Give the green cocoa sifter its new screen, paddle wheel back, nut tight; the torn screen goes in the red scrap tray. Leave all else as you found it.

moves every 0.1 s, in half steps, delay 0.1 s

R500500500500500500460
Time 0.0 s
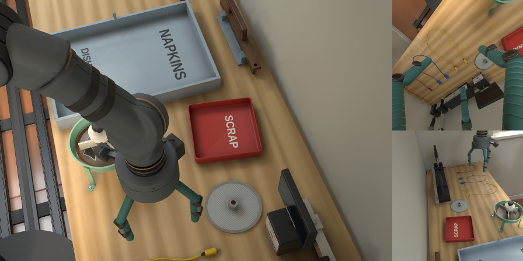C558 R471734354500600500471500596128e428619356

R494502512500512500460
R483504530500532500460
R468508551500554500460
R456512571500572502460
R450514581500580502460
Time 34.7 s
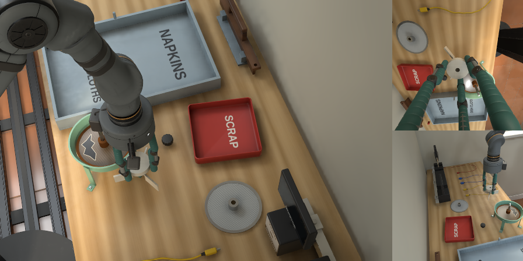C558 R457755389499600500440500420051e435628377

R519588481
R512594488
R506584494
R502564498e522560503
R500542500e510542500
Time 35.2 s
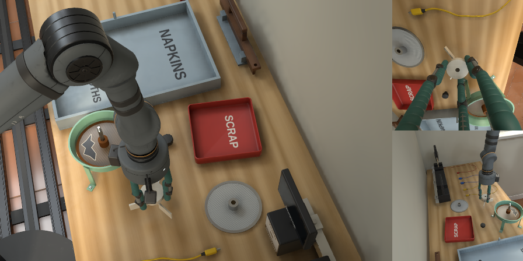C558 R462779384500600500440500420051e449648378

R500524500e504528498
R500512502e498512498
Re496504500
hold
hold
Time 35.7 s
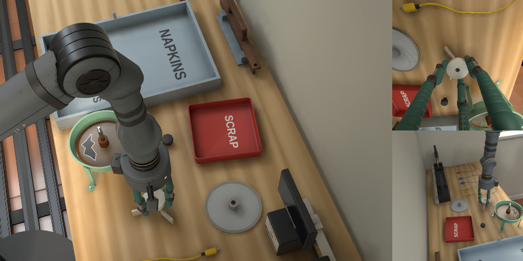C558 R462785384500600500440500420051e450654378

R500500500500500500516
R500498500
R500496500
R500490500
R500472500
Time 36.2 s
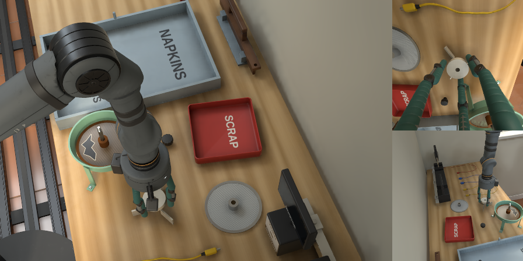C558 R462785384500600500440500420064e450654378

R498452500
R494432506
R488422514500500500470
R479422525
R467428537
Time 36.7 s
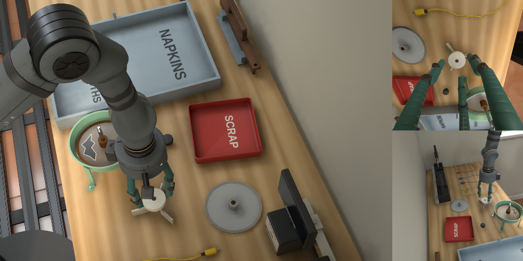C558 R461771385501600500440500420067e443641377

R454436551
R442444562
R434456572
R430468576
R428480578
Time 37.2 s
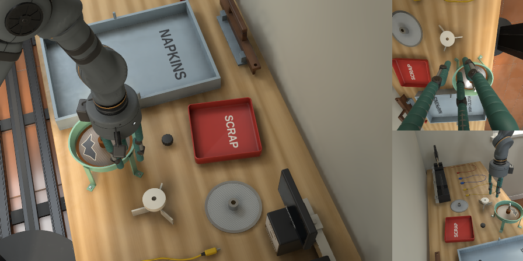C558 R448754399501600500440501420037e428626384

R430492576
R442508564
R459522547
R479544523
R494564506
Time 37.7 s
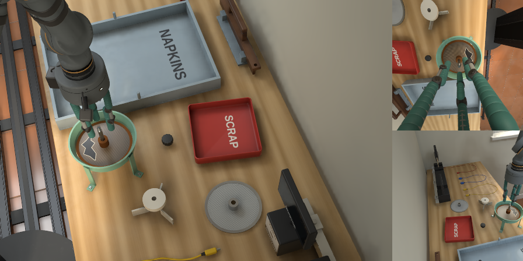C558 R432753417501600500440500420037e419625399

R500574500e527562533
R500572500
R500554500
R500532500502500500479
R500516500
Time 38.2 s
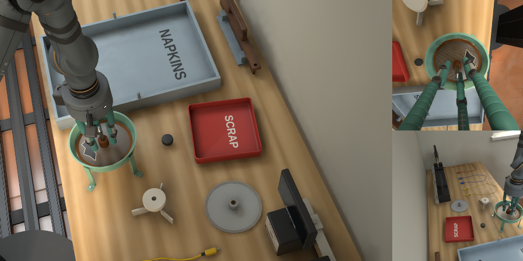C558 R431771418500600500440500420037e425639409

hold
hold
R500500500
hold
R500500500500500500492
